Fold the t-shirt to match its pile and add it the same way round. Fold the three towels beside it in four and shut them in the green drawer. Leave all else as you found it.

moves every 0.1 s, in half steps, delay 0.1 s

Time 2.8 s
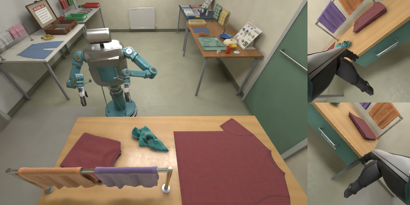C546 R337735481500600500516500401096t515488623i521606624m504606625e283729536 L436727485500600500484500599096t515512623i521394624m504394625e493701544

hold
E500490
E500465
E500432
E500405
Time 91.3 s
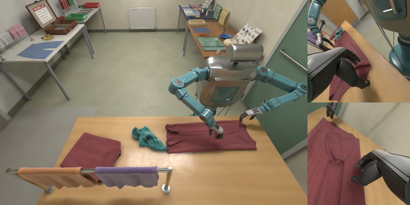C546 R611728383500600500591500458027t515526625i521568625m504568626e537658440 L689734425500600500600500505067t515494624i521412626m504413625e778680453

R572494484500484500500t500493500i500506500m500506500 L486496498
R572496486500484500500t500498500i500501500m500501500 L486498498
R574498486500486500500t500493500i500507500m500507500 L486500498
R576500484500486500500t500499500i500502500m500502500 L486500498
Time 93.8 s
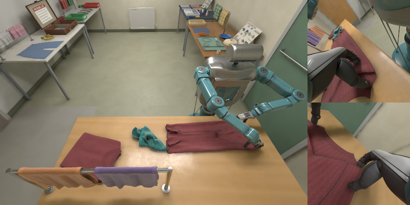C546 R677743370500600500600500504067t515506625i521588625m504588626e606680416 L676743423500600500600500505068t515495624i521412626m504412625e769688443

R500506500500498500500 L500506500
R500508500 L500506500
R500506500 L500506500
R500506500 L500506500
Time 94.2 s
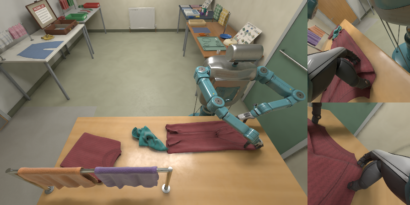C546 R677744370500600500600500505067t515506625i521588625m504588626e607681417 L676744423500600500600500505068t515495624i521412626m504412625e769689443

R500506500 L500508500
R500506500
hold
R500506500 Lm501499501
R498506500i500499500 Lt500499500i499500500m501500501
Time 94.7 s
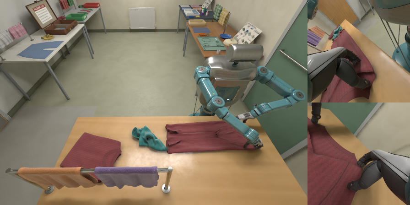C546 R677745370500600500600500505068t515505625i521588625m504588626e608681417 L676745423499600500600501505067t515495624i521413626m504412625e769689443

R496506500t500506500i500496500m500498499 L498506500t500494500i500503500m500502500
R494506500t501512500i499492500m500496499 Lt500489500i500507500m500504500
R494506500t501518499i499488500m500493499 L496506500t500482499i500511500m500506500
R494506500t501520498i499488499m500493499 L496506500t501482498i500513499m500507499
R496506500500500498500t501518498i500490499m500492500 L498508500t501486498i500512499m500508499
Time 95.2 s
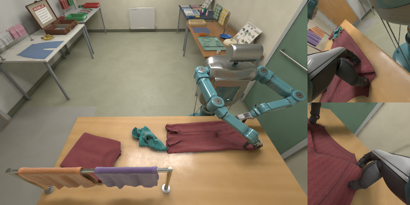C546 R676745370499600500600501505052t515514624i521578625m504583625e606681417 L675745423499600500600501505049t515482624i521419626m504417625e768690442

R496506500i500493499m500492500 L498508500t500494499m500506500
R496506500t500505500 L498506500t500502501i500502500m500502501
R496506500t500501500i500499500 L498506500t499508501i500498500
R496506500t500497501i500502501m500500501 L498508500t499511501i500496501m500498501
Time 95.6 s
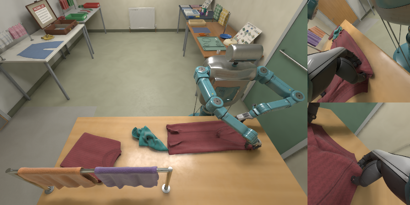C546 R675745370500600500600500505032t516526623i521570624m504575625e605681416 L674745423499600500600501505034t516474623i521426625m504424624e767690442

R494506500t500494501i501505501 L496506498t499507501i500497501m500500501
R494506500t500492502i501506501m500502501 L496506500t500505501
R492506498t500493501i500502500m500499500 L496508500t500499501i500500501m500502501
R492508498t500493501 L496508500t501494499i500502500m500500501
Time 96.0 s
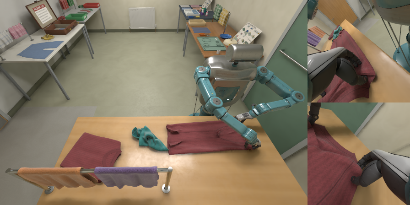C546 R675745370500600500600500505036t515524624i521574625m504576626e604681416 L673745423499600500600501505043t515483624i521426625m504425625e767690441

R492508498t500498501m500499500 L494506498t501488498i500505499m500501500
R492508500t500503500i500498500m500499500 L494506498t501483496i500508498m500503499
R492508500t500508499i500495499m500497499 L494506500t501483496i500510498m500504499
R492508498t501514497i500490498m500494498 L496506500t501487497m500504499
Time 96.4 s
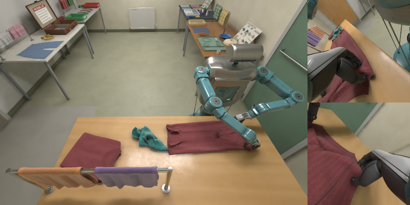C546 R674745370500600500600500505036t515524624i521574625m504575626e603681416 L672745423499600500600501505030t516474623i521431624m504428624e766691440

R492506498t501516496i500489498m500493498 L496506500t501491498i500507499m500504500
R494506500m500494499 L496506500t500494499i500505499m500504500
R496506500t501510497i500494499m500495499 L496506500t500494499i500506499m500504500
R496506500i500495499m500495499 L498506500t500494499m500503500
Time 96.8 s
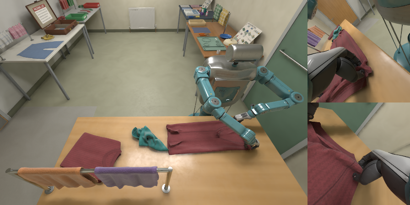C546 R672745369500600500600500505015t516537621i521564623m504569624e601681416 L671745423499600500600501505012t516463621i521439623m504434623e764691439

R494506500t501507498i500495499 L496506500t500493498i499505499m500503500
R494506500t501507498i500495499m500496499 L496506500t500493498i499506499m500503500
Rm500496500 L496508500i500505499m500503500
R496508498t501507499i500495499m500496500 Lt500495499i500503500
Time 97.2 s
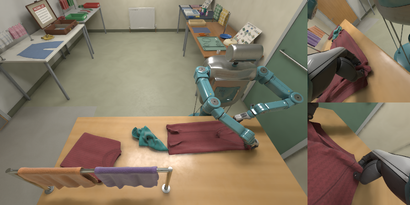C546 R671745370500600500600500505010t516539621i521562623m504567624e600681416 L670745423499600500600501505008t516462621i520441623m504436623e764691439

Rm500496500 L500506500t500497500i500502500m500501501
Lt500498500i500500501m500500501
Rt501505499m500496499 Lt500500501i500499501
Rt500503499i499496499 Lt500501501
Rt500501500i499497500m500497500 Lt500502501i500498501m500499501
hold
R496508500t501506498i500494498m500496499 Lm500500501
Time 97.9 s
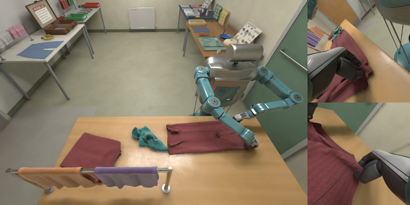C546 R671745370501600500600499505010t516539622i521563624m504566625e600681416 L670745423499600499600501505010t516465623i521442624m504437624e763691439

Rt501508498i500492498m500495499 L500506500
R494508498t501510497i500491498m500494498 L498506500t500495499i500501500m500502500
R494506498 Lt501490497i500505498m500503499
Rt501510496i499491497m500494498 Lt501489496i500505498m500503499
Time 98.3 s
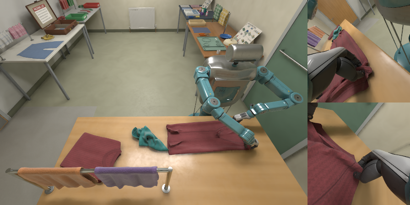C546 R671745370500600500600500505008t516540622i521561625m504565625e600681416 L669745423500600500600501505009t516464623i521442624m504439624e763691438

Lt501489496i500506498m500503499
L500504500t501488496i500507498m500503499
R494506498 L498506500t501488496
hold
R494508498 L498506500t501487495i499508497m501503499
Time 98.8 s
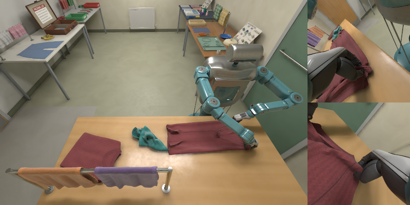C546 R670745370500600500600500505007t515540622i521560624m504564625e599681416 L669745423500600500600500505005t516462623i521444624m504441624e763692438

L498506500
R496506498 L496506500
hold
hold
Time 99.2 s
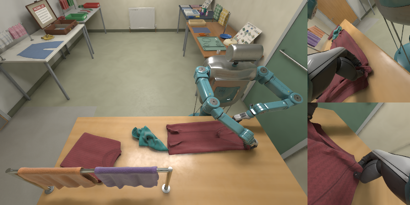C546 R670745370500600500600500505006t515541622i521560624m504564625e599681416 L669745423500600500600500505005t516462623i520444624m505441623e763692438

R496506498
hold
L500504500
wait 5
R496498498500500500500 L496498500500500498500
R494490498500500498500 L492488498502498496500
R490478498500498494500 L484476498502498494500
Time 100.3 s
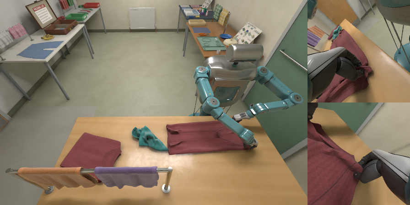C546 R670745370500600500600500505006t515541622i521560624m504563624e598681416 L669745423500600500600500505004t516461623i520444624m505441624e762692438

R488468498500498492500 L480468498500498492500
R484462498500498490500 L476464500500498490500
R480460498500500490500 L474462498502500488500
R474462498502500488500 L470462498502500486500
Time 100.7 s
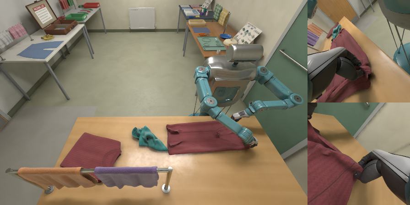C546 R667738369506600500600494506006t515541622i521560624m504562624e593679415 L665738422506600500600494506004t516461622i520444624m505441624e757689432

R470464498502500488500 L468462498500500488500
R466464498500500488500 L466464498500500488500
R464464498500500488500 L466464498502500488500
R462466498502500486500 L466466498502500488500
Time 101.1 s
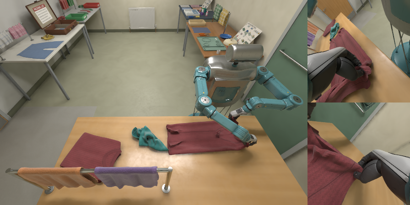C546 R661730369514599500599486506006t515541622i521560624m504562624e583677416 L658730422515599501599485506004t515461622i520444624m505441624e746684424

R464468498502500486500 L464466498500500488500
R464468498502500488500 L464466498500500488500
R464466498502500488500 L464466498500500488500
R464466498500500488500 L466468498500500486500
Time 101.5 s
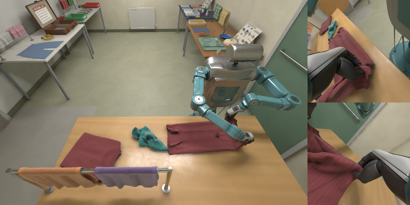C546 R653722368525597501597475506005t515541621i521560624m504562624e572677418 L650722421526597502596474506004t515461622i520444624m505441624e731676417

R466468498500500486500 L466468498500500486500
R464468498502500486500 L464468498500500488500
R464470498502500488500 L462468498502500488500
R464468498500500488500 L462468498502500486500
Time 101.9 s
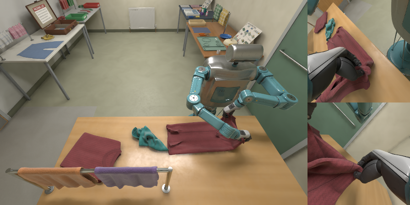C546 R645714368535594502594465505005t515541621i521560624m504562624e565677420 L643714421535594503593465506004t515461622i520444624m505441624e718670415

R464470500500498486500 L464470498500500488500
R466472498502500488500 L466472498500500490500e446466502
R470476498502500490500 L468476498500500490500e450468504
R476480498500500492500 L476482498500500490500e460472506
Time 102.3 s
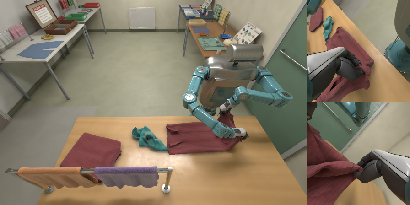C546 R638708367543590503590457505005t515541621i521560624m504562624e560677423 L635708420543590503590456506004t515461622i520444624m505441624e706663415

R480486498500500494500 L482486500500500494500e472476506
Le486484504
R498500500 L498498500
hold
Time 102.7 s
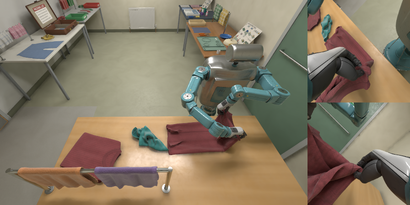C546 R635705367546589502589454505005t515541621i521560624m504562624e559677424 L632705420547588503588453506004t515461622i520444624m505441624e702659416

hold
hold
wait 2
R500500500500500498500
hold
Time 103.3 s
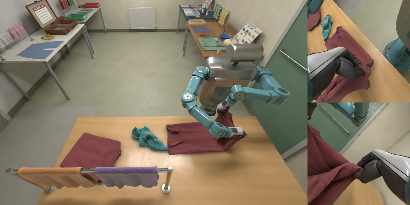C546 R635705367546589503589454505005t515541621i521560624m504562624e559677424 L632705420547588503588453506004t515461622i520444624m505441624e702659416

hold
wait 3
B500499500
B500494500
L498500500 B501484500
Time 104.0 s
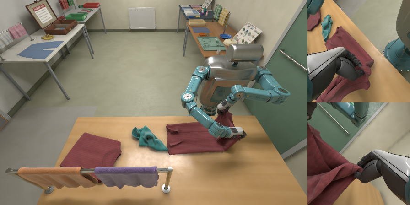C546 R635705367547588503588453505005t515541621i521560624m504562624e559677424 L632705420547588503588453506004t515461622i520444624m505441624e702659416

B502471499
L494500500500500498500 B502458499
B502449499
B503443499
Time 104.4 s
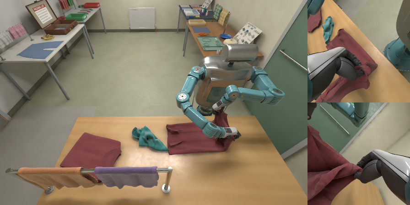C546 R620705366547588503588453505005t515541621i521560624m504562624e541677423 L617705419547588503588453505004t515461622i520444624m505441624e684659415

B503440499
B503441499
B503444499
L502500500 B503451499
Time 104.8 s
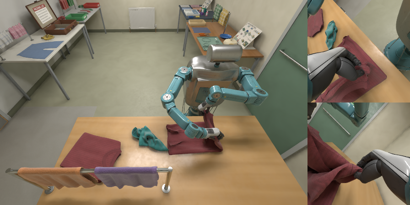C546 R596705365547588502588453505005t515541621i521560624m504562624e520677422 L593705418547588503588453505004t515461622i520444624m505441624e663659414

B502460500
B501472500
B501485500
hold
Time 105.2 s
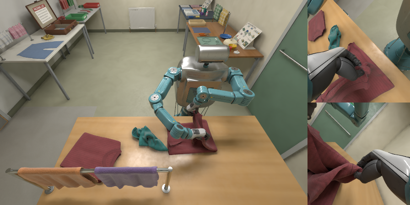C546 R577705364547588502588453505005t515541621i521560624m504562624e501678421 L575705417547588503588452505004t515461622i520444624m505441624e645659413

hold
hold
hold
hold
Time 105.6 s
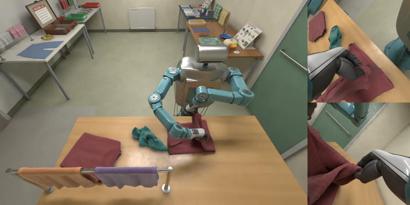C546 R577705364547588502588453505005t515541621i521560624m504562624e501678421 L574705417547588503588453505004t515461622i520444624m505441624e644659412

hold
hold
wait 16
R496508498 L496506500
R492516498500500498500 L492516498e496492502
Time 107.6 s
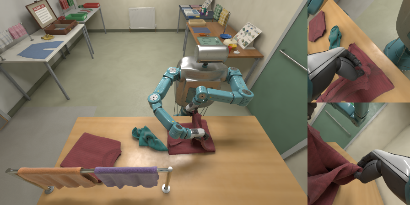C546 R576705364547588502588453505005t515541621i521560624m504562624e501677421 L574705417547588503588453505004t515461622i520444624m505441624e644659412

R488524496500500496500 L486524496500500502500e494490502
R484528496500500494500 L484528496e492500502
R480534494500500494500 L482534496500500502500
R478536494500500494500 L480536496500500504500
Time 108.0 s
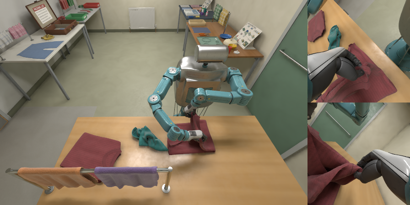C546 R574710364549587502587451505005t515541621i521560624m504562624e500681422 L571710417546589503588453505004t515461622i520444624m505441624e642659413

R478540496502500494500 L478536496
R480538494502500494500 L478538496498500502500
R478538494500500494500 L476538496498500502500
R478538496500500494500 L478538498500500504500e484532502
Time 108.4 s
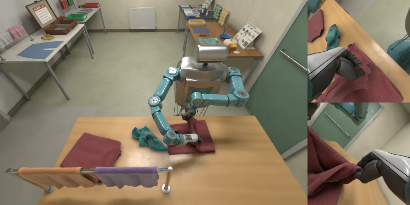C546 R569718362553585503585447505005t515541621i521560624m504562624e501685423 L567718416545589503589455505004t515461622i520444624m505441624e638663413

R476538498500500494500 L478536498
R476538496500500494500 L478536498500500504500
R474536498500500494500 L476536496
R476536498500500496500 L476536498
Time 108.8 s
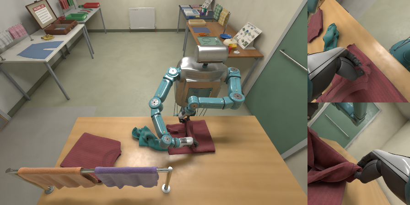C546 R564727362558582503581442505005t515541621i521560624m504562624e504691423 L561727415543590503590457505004t515461622i520444624m505441624e633671415

R478534498500500496500 L478534498498500502500
R480532498500500496500 L480530500
R484524498500500496500 L484522500500500502500
R488518498 L488518500500500502500e494520506
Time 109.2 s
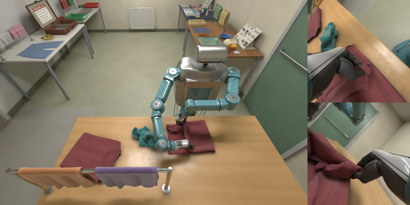C546 R559734361560580503579439505005t515541621i521560624m504562624e508694422 L557734415542591502591458506004t515461622i520444624m505441624e629674416

R494510500
hold
hold
hold
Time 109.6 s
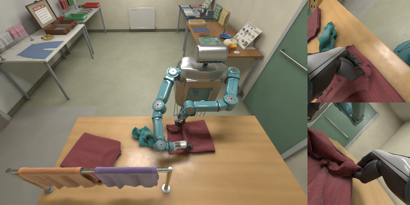C546 R558736361561579503579439505005t516541621i521560624m504562624e509694422 L555736415541591502591459506004t515461622i520444624m505441624e629676417

hold
R500500500500500498500
hold
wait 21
L498500500500500502500t501488496
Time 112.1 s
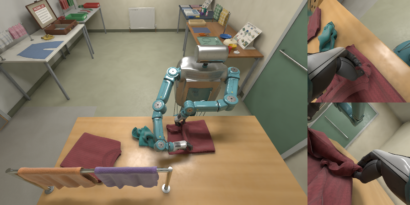C546 R558736361562579503579438505005t516541621i521560624m504562624e509694422 L555736415541591502591459506004t515461622i520444624m505441624e629676417

R498500500500500502500 Lt501489497i500507498
Rt501509497 Lt501490497i500506498m500502500
R498498498500498502500t501505499i500494499m501497499 L498500500500500502500t501494498i500504499m500501500
R498498500500498502500t500494501i500501500m500501500 Lt500502500i500498500m499499501
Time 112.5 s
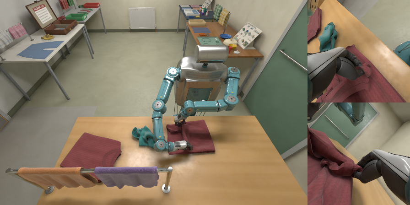C546 R558736361561579503579439505005t516541621i521560624m504562624e509694422 L555736415540592502591460506004t515461623i521443624m505441624e629676417

R500498500500500504500t500487503i500506501m500504501 L498500500500500502500t500511501i500491501m499494501
R498498500i500505501m500503501 L498500500500500502500t500508501i501494501m500497501
Rt499484502i501510501m500508501 L500500500500500502500t500513501i501490501m500492500
R500498500500500502500t500494500i500503500m500502500 L502500500500500502500t500505501i500497500m500498500
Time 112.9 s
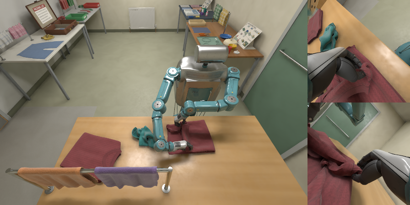C546 R557735361559581504580441505021t515530624i521565625m504565625e508693422 L555736414539592502592461506018t515469624i521436625m504436625e630677416

R500496500t500493500i500506500m500506500 L500498500500500502500t500508500i500493500m500493500
R500494500500500504500t500500499i500501500m500501500 L500496500500500504500t500501500i500499500m500498500
R504488502500500514500t500495500i500506500m500506500 L502490500500500510500t500506500i500494500m500493500
R508478502500500524500t500498500i500502500m500502500 L506482498500500516500t500502500i500498500m500498500
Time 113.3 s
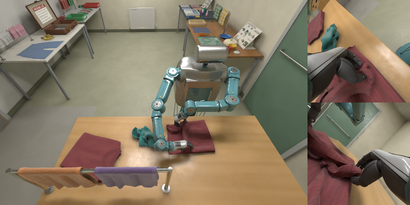C546 R557735361557582504582443505033t515523624i521571625m504571625e507693422 L555735415536593502593464506030t515476624i521431625m504431625e631677416

R510466502498500526500t500495500i500504500m500505500 L510470496498500518500t500506500i500494500m500494500
R512460504498500526500t500498500m500502500 L512460496498500518500t500502500i500498500m500498500
R514460506498500528500t500497500i500503500m500503500 L512460496500500520500t500504500i500496500m500496500
R516466506498500528500t500501500i500499500m500499500 L514466494500500520500t500501500i500499500m500499500
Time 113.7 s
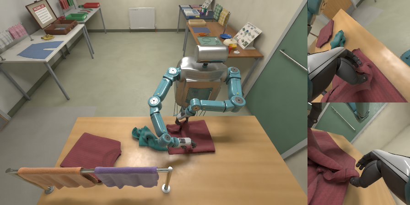C546 R559727362536593502593463506042t515519624i521575625m504575625e500684423 L556727414521598501598479506040t515480624i521426625m504425625e642676413

R516478504498500524500t500501500i500499500m500499500 L518480494498500518500m500501500
R520490504498500522500t500503500i500497500m500497500 L520492494498500518500t500496500i500503500m500503500
R526498506500500520500i500499500m500499500 L524498496500500518500t500497500i500501500m500501500
R530500508500498520500t500507499i500496499m500498499 L528500496500500520500t501493499i500505499m500501499
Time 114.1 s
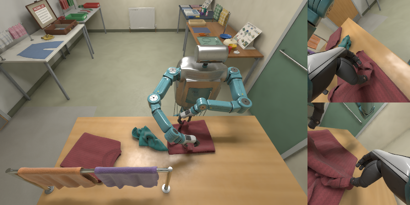C546 R562724363521598501597479506038t515520624i521574625m504574625e500678422 L560725413509600500599491506038t515480624i521426625m504427625e650678412

R534500510498500518500t500504500i500495500m500495500 L534502494500500520500t500497500i500504500m500504500
R538500510498500518500t500506500i500493500m500492500 L538504494500500518500t500497500i500507500m500508500
R542504512500500518500t500502501i500497501m500496501 L544506494498500518500t500498501i500503501m500509501
R546506510500500518500t500505500i500495500m500495500 L546506494498500518500t500495500i500506500m500505500
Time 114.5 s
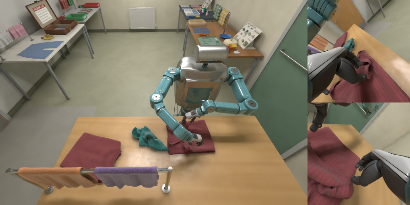C546 R571725365506600501600494506026t515526624i521567625m504567625e505673419 L568725411492600499600508506027t515475624i521432625m504433625e667685414

R546508510498500518500t500503500i500495500m500495500 L546508494500500518500t500491500i500505500m500505500e568516520
R544508512498500516500t500504500i500494500m500494500 L542508494500500516500t500496500i500506500m500505500e562514522
R536508510498500512500t500504500i500495500m500495500 L536508496500500512500t500496500i500505500m500505500
R526506506500500508500i500495500m500495500 L526506498500500508500t500496500i500505500m500504500
